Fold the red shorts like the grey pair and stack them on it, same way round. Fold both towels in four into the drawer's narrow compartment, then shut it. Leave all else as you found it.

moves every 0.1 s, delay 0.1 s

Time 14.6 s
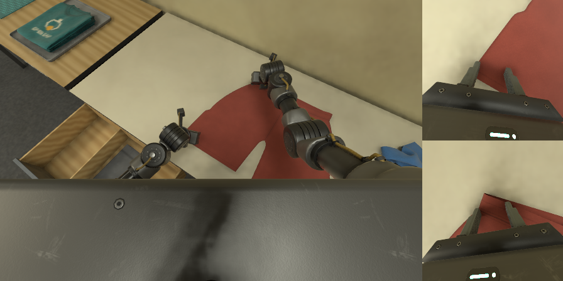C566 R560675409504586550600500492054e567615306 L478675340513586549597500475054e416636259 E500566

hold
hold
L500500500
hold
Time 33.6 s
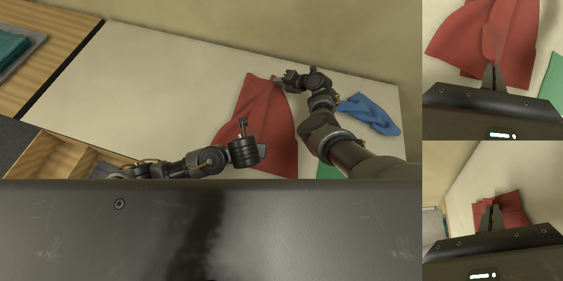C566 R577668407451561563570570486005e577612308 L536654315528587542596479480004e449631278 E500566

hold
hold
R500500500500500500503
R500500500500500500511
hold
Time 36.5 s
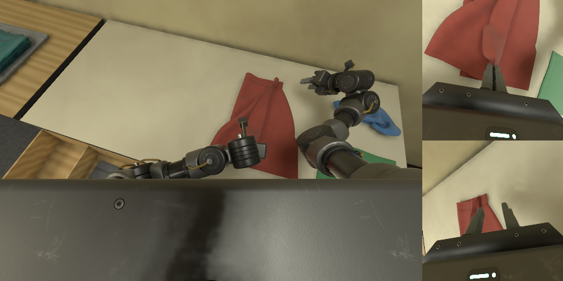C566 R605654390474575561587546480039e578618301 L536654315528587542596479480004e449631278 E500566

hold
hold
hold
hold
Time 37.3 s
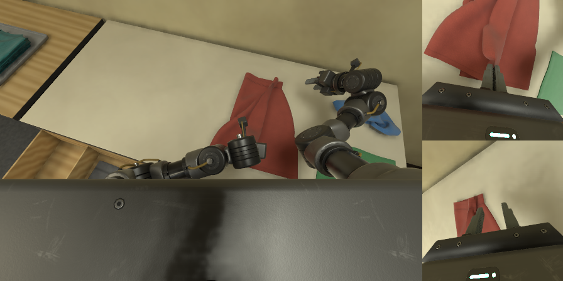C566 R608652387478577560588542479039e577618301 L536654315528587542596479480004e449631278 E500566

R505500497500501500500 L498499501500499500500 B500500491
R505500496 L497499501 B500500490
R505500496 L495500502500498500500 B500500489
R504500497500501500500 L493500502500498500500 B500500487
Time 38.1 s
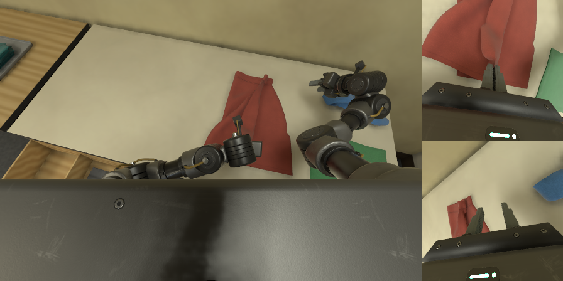C566 R611652385479577561588542477039e577618301 L532654317526587543596479484004e446631278 E500566

R503500498 L489500503500497500500 B500500481
R503500497 L488500503500496500500 B500500480
R504499497 L488499503500496500500 B500500478
R503500497500501500500 L487500503500496500500 B500500477
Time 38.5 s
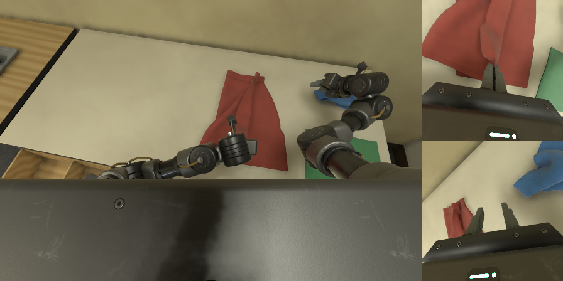C566 R613652384480577561588542477039e578618301 L528654318524587544597479489004e443631279 E500566

R503500498 L486500504500496500500 B500500477
R502500498 L484500504500495500500 B500500476
R502499499 L484500504500495500500 B500500476
R502500498 L484500503500495500500 B500500475
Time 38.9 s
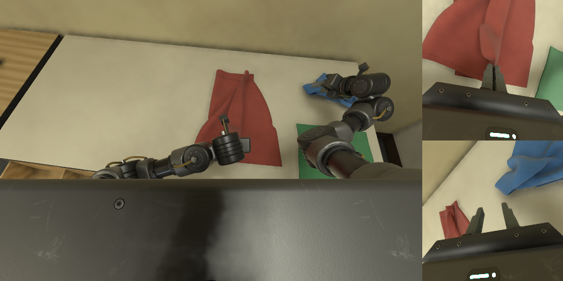C566 R614652383480577561588542476039e578618302 L522654320521587545598479495004e438631280 E500566

L484500503500495500500 B500500475
R502500499 L483499503500495500500 B500500474
R501499499500501500500 L483500503500495500500 B500500473
R501500499 L482500503500495500500 B500500474
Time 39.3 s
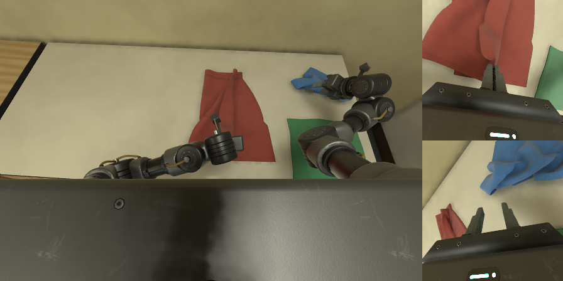C566 R614652383480577561588542476039e578618302 L516654321518587546598479502004e433631280 E500566

R500500499 L482500502500495500500 B500500474
L481500502500495501500 B500500474
L482500502500495500500 B500500473
L482500501500495500500 B500500475
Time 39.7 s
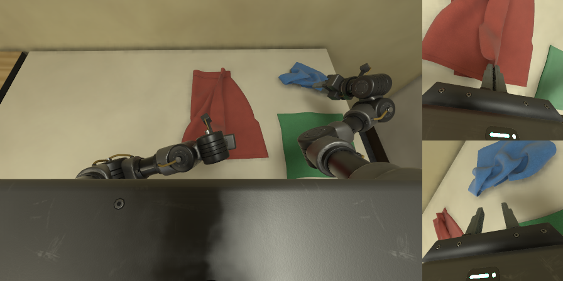C566 R615652382481577561587542475039e578618301 L509654322515587548597479508004e428631281 E500566

R499500500 L482500501500494500500 B500500475
R498500501 L482500500500494500500 B500500476
L482500501500495500500 B500500475
R499500501500499500500 L483500500500495500500 B500500477
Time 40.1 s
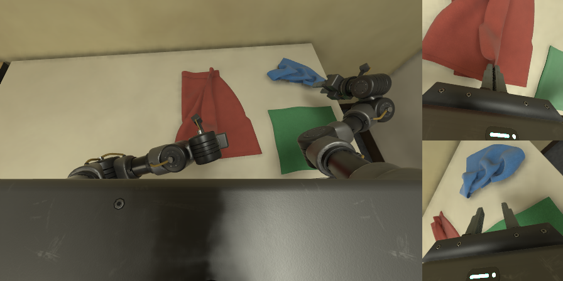C566 R614652383481577561587542475039e578618301 L502654322511587549596479516004e423630282 E500566

R499500501 L483499500500495500500 B500500478
R498499502 L484500499500495500500 B500500479
L484500499500496500500 B500500479
R497499501 L485500499500496500500 B500500480
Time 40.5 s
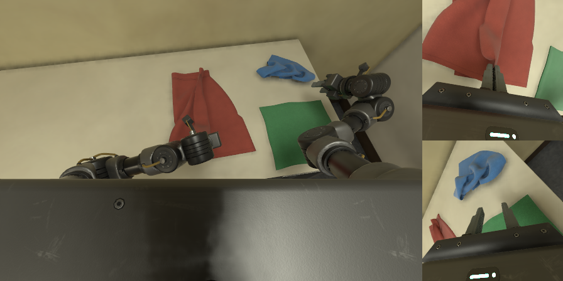C566 R614652383480577561588542476039e578618301 L495654322508587549595479522004e418629281 E500566

R497500501 L485500499500496500500 B500500481
R496500502500499500500 L486500498500496500500 B500500483
R496500502 L487500498500496500500 B500500485
R496500503500499500500 L487500499500496500500 B500500486
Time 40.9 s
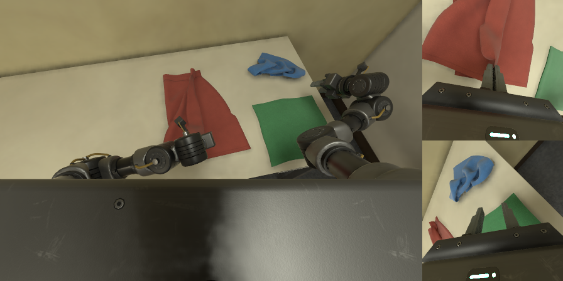C566 R612652384480577561588542476039e578618301 L490654321505587550594479527004e413628281 E500566

R496500503 L489500499500496500500 B500500487
R496500503500499500500 L490500498 B500500489
R496500503 L491500498500498501500 B500500490
R496500503 L492500498500498500500 B500500492
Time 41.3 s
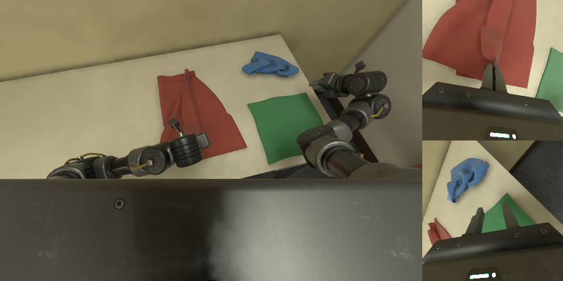C566 R611652385479577561588542477039e578618301 L485654321503587550593479531004e410627281 E500566

R495499503500499500500 L493500499500497500500 B500500493
R495499503 L494500499 B500500495
R495499503500499500500 L495499499
R495500503500499500500 L496499499500499500500 B500500499
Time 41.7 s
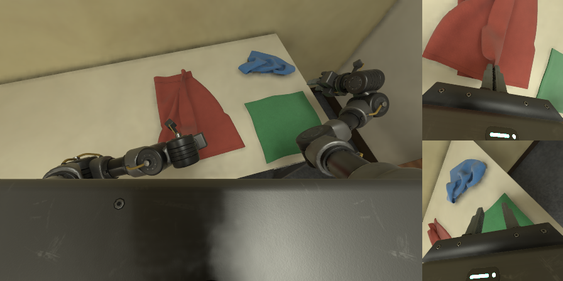C566 R609652386478577560588542478039e577618301 L483654321501587550592479534004e408627281 E500566

R495500503 L496500499
R496500502 L497500500500499500500
R497500502 L498500500
R498500501
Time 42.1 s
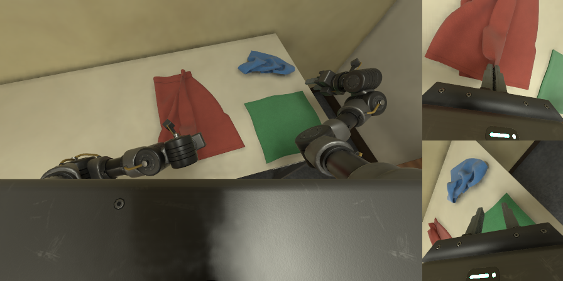C566 R608652387478577560588542479039e577618301 L481654320501587550591479535004e407626281 E500566

hold
hold
hold
L508500502500501500500
L516501504499503501500
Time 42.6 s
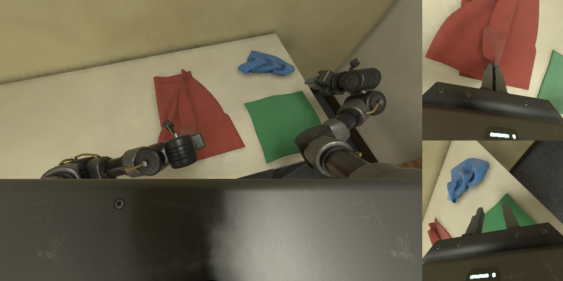C566 R607652387478577560588542479039e577618301 L481654320501587550591479535004e407626281 E500566

L523502505499504501500
L526503505499505501500
L528504506500505501500
L530506507499506501500
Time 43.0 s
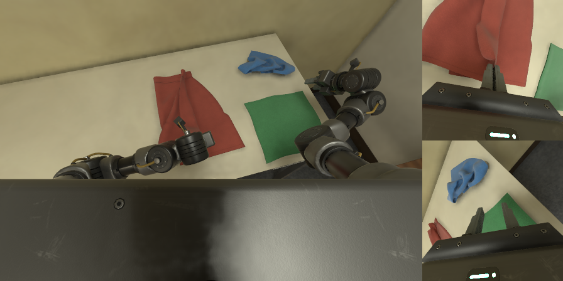C566 R607652387478577560588542479039e577618301 L490655322502587549593481530004e414628282 E500566

L531508507499506502500
L532508507499506501500
L531509507499506501500
L531511507498506501500
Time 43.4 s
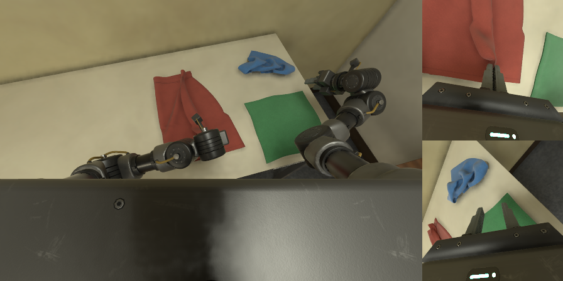C566 R607652387478577560588542479039e577618301 L502658325504588547596483524004e425629284 E500566

L529513506498505502500
L527514506498504502500
L525515505498504502500
L523516504498503501500
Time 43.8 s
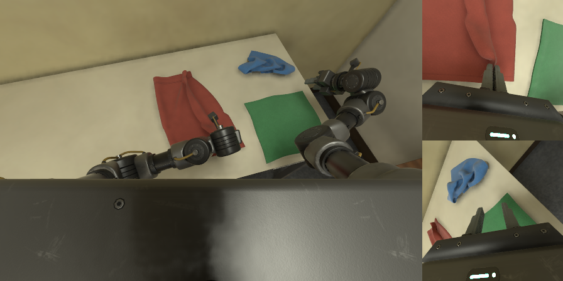C566 R607652387478577560588542479039e577618301 L513664328504590544598487518004e436630284 E500566

L520514504499503501500
L516512503499503501500
L510507502
hold
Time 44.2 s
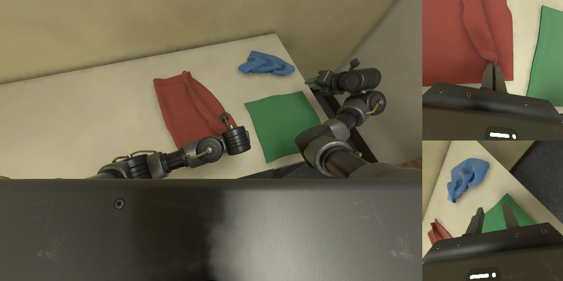C566 R607652387478577560588542479039e577618301 L521669330504590542598489514004e444629284 E500566

L501500500
hold
hold
hold
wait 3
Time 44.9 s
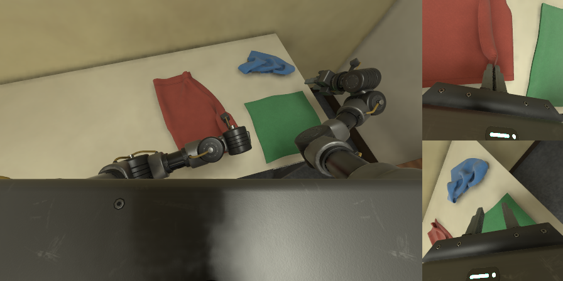C566 R607652387478577560588542479039e577618301 L521670330504590542598489514004e445629284 E500566

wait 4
L500500500500500500510
L500500500500500500504
L500500500500500500508
L500501499
hold
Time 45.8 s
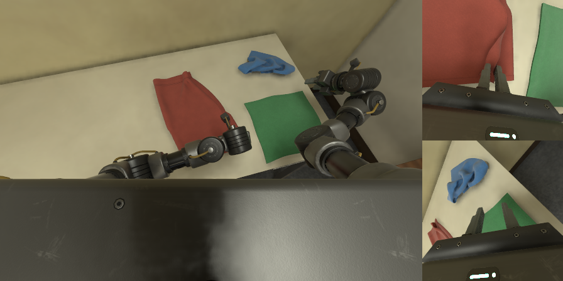C566 R607652387478577560588542479039e577618301 L521670330504590542598489514012e445629284 E500566

hold
L500500500
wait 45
L500500500500500500506
hold
hold
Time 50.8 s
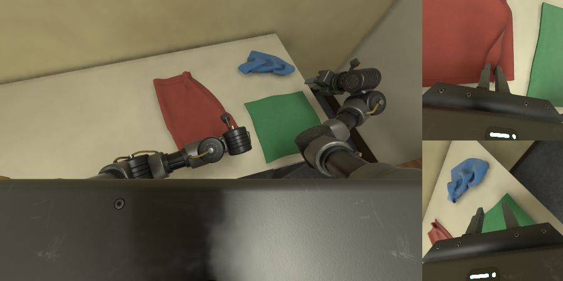C566 R607652387478577560588542479039e577618301 L521670330504591542598489514017e445629284 E500566

L500500500
L500500500500500500508
hold
L500500500500500500508
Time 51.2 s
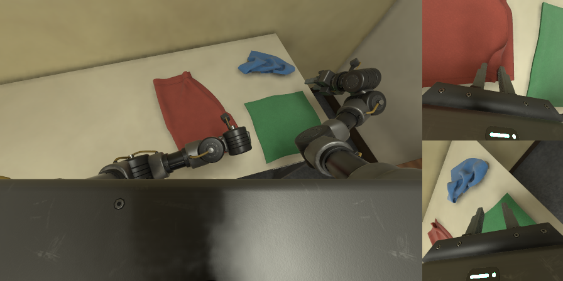C566 R607652387478577560588542479039e577618301 L521670330504591542598489514026e445629284 E500566

L501500500
L501500500500500500503
L502500500
L504500501500500499500
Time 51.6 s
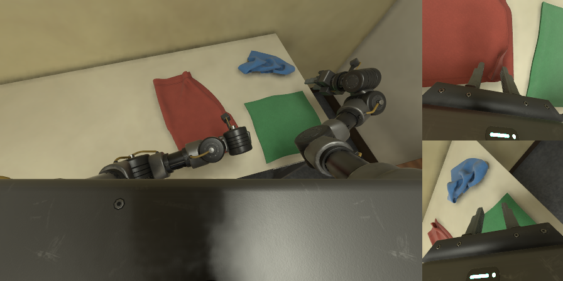C566 R607652387478577560588542479039e577618301 L522670330504591542598489514037e446629284 E500566

L508500502500500498500
L512499503500500498500
L516499504500500498500
L517498505501500498506
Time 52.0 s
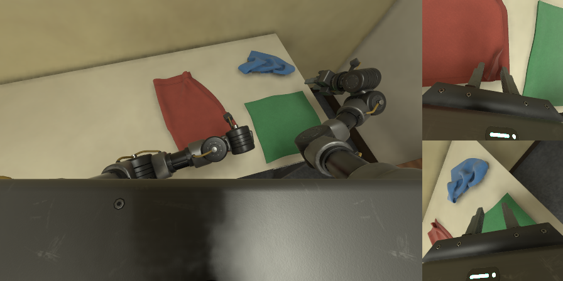C566 R607652387478577560588542479039e577618301 L525670331506590542598487514037e448629284 E500566

L514497504
L509496502501501498513
L504488501502501498500
L499479502503500499507
